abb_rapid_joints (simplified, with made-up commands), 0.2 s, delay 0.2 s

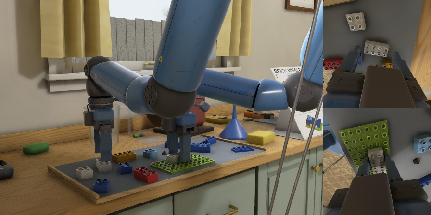R joints -31 14 90 0 -103 -60, 458 6 36, 0 -1 -100, 100 1 0, 39. L joints -3 21 83 0 -104 75, 560 189 57, 0 0 -100, 95 -32 0, 80. Torso joints 802. Base. Camera -270 623 303, 79 -60 -14, -61 -79 -2
T_ROB_R: MoveAbsJ [-30.5,13.5,89.8,-0.4,-103.4,-60.0], v10, fine, tool0;
T_ROB_R: g_MoveTo 39.3;
T_ROB_L: MoveAbsJ [-3.2,20.9,82.9,0.0,-103.7,74.8], v10, fine, tool0;
T_ROB_L: g_MoveTo 80.0;
Set_torso [802.4];
Set_base [0.0,0.0,0.0];

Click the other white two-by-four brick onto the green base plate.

T_ROB_R: MoveAbsJ [-26.8,12.8,96.1,0.1,-108.8,-59.0], v200, fine, tool0;
T_ROB_R: g_MoveTo 47.3;
T_ROB_L: MoveAbsJ [-3.1,20.2,79.9,0.0,-100.1,74.7], v100, fine, tool0;
Set_base [0.1,-0.2,0.0];
